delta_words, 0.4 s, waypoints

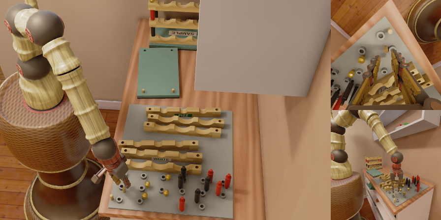R -167 1398 852, 13 98 14, -75 1 66, 28. Base. Camera 1484, 0 76 65, 100 1 0

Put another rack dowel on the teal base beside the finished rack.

R left 4 down 36 near 3 open 1 B500500500
